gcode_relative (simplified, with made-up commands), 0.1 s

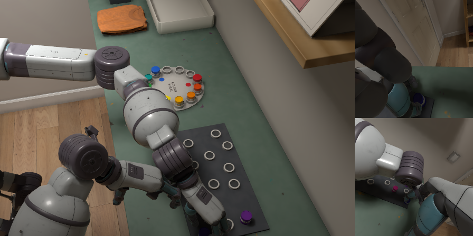R 681 -308 226, 0 0 -100, 100 -1 0, 119, tips 21 -14 152, 28 131 153, 6 130 155. L 841 -321 72, 2 -2 -100, -81 58 -3, 39, tips 21 -28 153, 34 -89 155, 9 -88 155. Base. Camera 732 -805 1088, 4 67 -74, 100 -6 0

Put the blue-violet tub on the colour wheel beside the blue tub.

T2 G91 G1 X0.1 Y0.1 Z-2.1 A0.0 B0.0 C0.0 S39.6
